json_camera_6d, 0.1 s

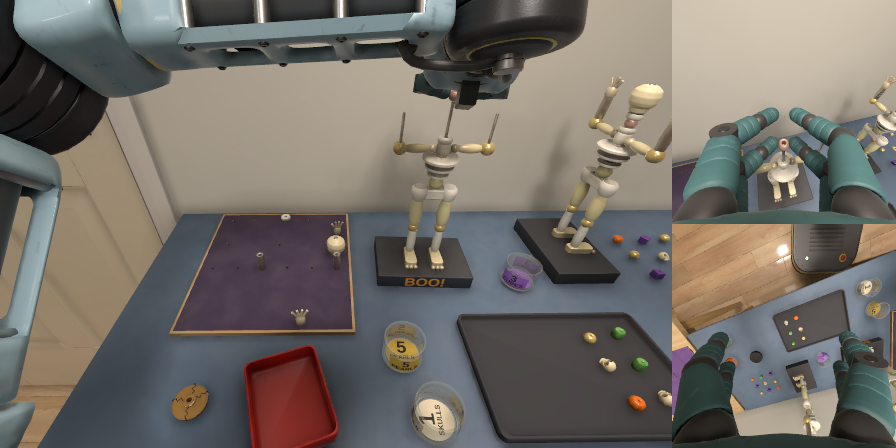R 375 5 164, 0 80 61, -94 -21 27, 112, tips 19 -66 131, 19 66 131, -19 66 131, -19 -66 131. L 144 -174 380, 23 -21 95, 97 15 -20, 10, tips 19 13 131, 19 -13 131, -19 -13 131, -19 13 131. Base. Head 20 37. Camera 402, 0 -80 -61
{"right": {"position": [0.375, 0.005, 0.164], "rotation": [-0.339, 0.569, -0.749, -0.941, -0.206, 0.270], "gripper": 0.112, "thumb": [0.019, -0.066, 0.131], "index": [0.019, 0.066, 0.131], "middle": [-0.019, 0.066, 0.131], "ring": [-0.019, -0.066, 0.131]}, "left": {"position": [0.144, -0.174, 0.380], "rotation": [0.105, -0.965, -0.239, 0.968, 0.155, -0.198], "gripper": 0.010, "thumb": [0.019, 0.013, 0.131], "index": [0.019, -0.013, 0.131], "middle": [-0.019, -0.013, 0.131], "ring": [-0.019, 0.013, 0.131]}, "base": [0.000, 0.000, 0.000], "head": [0.346, 0.650]}

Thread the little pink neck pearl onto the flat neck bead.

{"right": {"position": [0.375, 0.006, 0.164], "rotation": [-0.339, 0.570, -0.748, -0.941, -0.205, 0.270], "gripper": 0.112, "thumb": [0.019, -0.066, 0.131], "index": [0.019, 0.066, 0.131], "middle": [-0.019, 0.066, 0.131], "ring": [-0.019, -0.066, 0.131]}, "left": {"position": [0.145, -0.161, 0.391], "rotation": [0.105, -0.965, -0.239, 0.968, 0.154, -0.199], "gripper": 0.010, "thumb": [0.019, 0.013, 0.131], "index": [0.019, -0.013, 0.131], "middle": [-0.019, -0.009, 0.130], "ring": [-0.019, 0.009, 0.130]}, "base": [0.000, 0.000, 0.000], "head": [0.345, 0.650]}
